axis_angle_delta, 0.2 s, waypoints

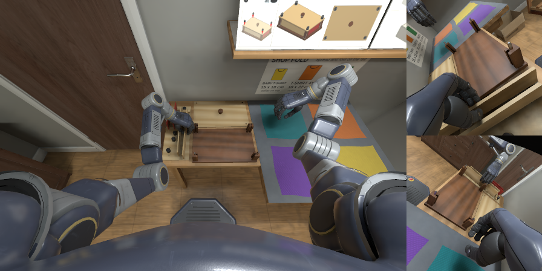R 521 -373 172, -1 1 -100, 1 100 1, 15, tips 15 32 124, 21 62 125, 3 62 125, -13 62 122, -27 64 109. L 500 94 63, 0 0 -100, 1 100 0, 12, tips 15 -33 125, 21 -60 125, 4 -61 126, -13 -61 122, -28 -63 109. Base. Head 0 60. Camera 101 -1 725, 50 0 -87, 0 -100 0

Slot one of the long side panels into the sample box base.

right thumb: 0.0 0.1 0.0; index: 0.0 0.0 0.0; middle: 0.0 0.0 0.0; ring: 0.0 0.0 0.0; little: 0.0 0.0 0.0
left position: 0.0 0.2 0.0; rotation: -0.11 -0.93 0.36 0.1; gripper: 0.3; thumb: 0.0 -0.6 0.0; index: 0.0 0.5 0.0; middle: 0.0 0.6 -0.1; ring: 0.0 0.6 0.0; little: 0.0 0.5 0.0
base: 0.0 0.0 0.0
head: -0.1 0.0
